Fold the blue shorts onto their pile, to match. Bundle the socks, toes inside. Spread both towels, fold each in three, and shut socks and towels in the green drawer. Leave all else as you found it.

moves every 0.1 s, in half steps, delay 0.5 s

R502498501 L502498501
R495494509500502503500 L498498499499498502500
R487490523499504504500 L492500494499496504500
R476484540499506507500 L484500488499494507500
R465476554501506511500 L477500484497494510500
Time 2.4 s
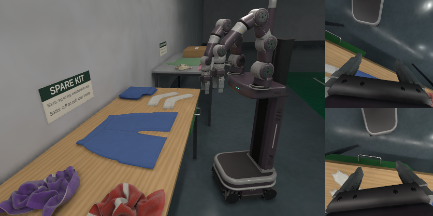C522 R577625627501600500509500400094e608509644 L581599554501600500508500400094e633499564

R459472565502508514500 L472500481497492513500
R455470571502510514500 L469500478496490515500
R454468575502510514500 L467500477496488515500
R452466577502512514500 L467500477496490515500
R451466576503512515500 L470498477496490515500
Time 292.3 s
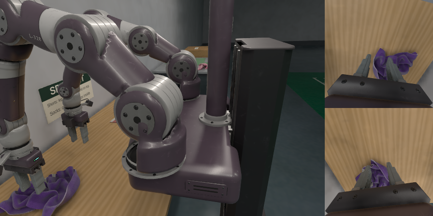C522 R407614440500600500597500476044e446499436 L397614370500600500403500524045e431496359

R497510498500488500500 L502510504502508501500
R494516495499482502500 L502516507500510500500
R489520494499478502500 L501520511500512500497
R487524495500474503500 L501522511500516503500
R488526493500472503497 L501524511500518503500
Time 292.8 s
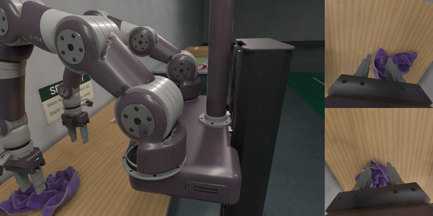C522 R407614440500600500597500477044e446499436 L398614370500600500403500525045e431496359

R488526493500472503500 L503526512502518501500
R488526493500472503500 L503526512502518501500
R486524492499472502500 L501524511500518503500
R486524492499472502497 L501526511500518503497
R488526493500472503500 L501526511502516501500
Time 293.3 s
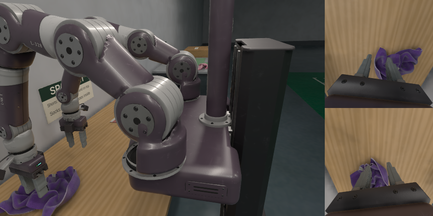C522 R404620439499600500600501499041e443505435 L398620373499600500407499538042e429501361

R488526493500472503500 L503526512502516501496
R489528494500474503500 L501526511500516503500
R491532495500480503500 L501530508500514503500
R495536496500488500500 L502536504
R501538498500496500500 L502538501502502501500
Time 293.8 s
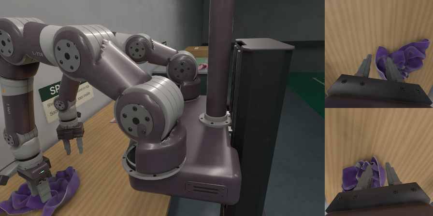C522 R400627437498600499597502525038e440513434 L398627376498600501415498552042e427507364

R503532500 L503532500
R503522500 L503524500
R503510500 L503512500
hold
hold
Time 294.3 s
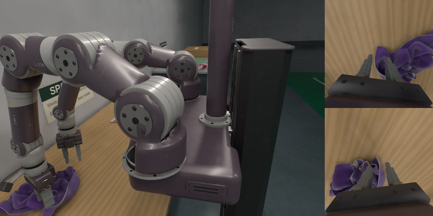C522 R397637436498600498592503540038e438522434 L397637378497600502420497560038e425515366

R503502500 L501502498
R501506498 L501506498
R500512500 L500510500
R500514500 L501514498
R503516500 L501518498
R504516498 L501518498
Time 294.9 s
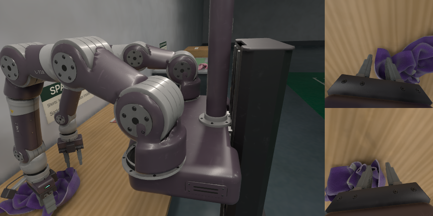C522 R397640436497600498592503539038e437525434 L398640378497600502420496560038e424519366

R502518497 L501516498
R501516498502500501500 L501514498
R501510498 L500512500
R503508500 L503510500
hold
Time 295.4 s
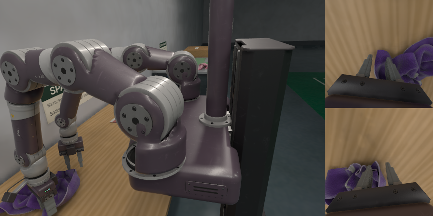C522 R397644436497600498592503539038e437529434 L397644378497600502420496560038e424523366

hold
hold
hold
R501500498 L500500500
R501502498
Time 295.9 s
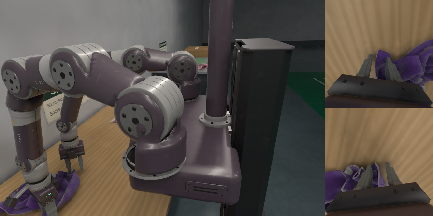C522 R397648435497600499592503539038e437532434 L397648378497600502420496560038e423526366

R503504500 L503502500
R502504501
hold
L500500500
R503502500
R501502498500502500492 L500500500500500500493
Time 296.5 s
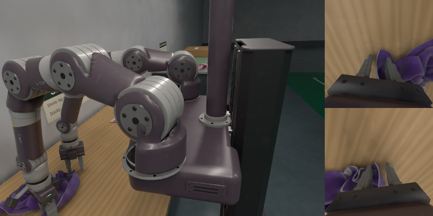C522 R397648435497600499592503539038e437532434 L397648378497600502420496560038e423526366

R498502499 L499500502
R495502496500500500489 L496500505500500500493
R495500496 L493498505
R495502496500500500493 L493498505500500500493
R492502497 L493500505
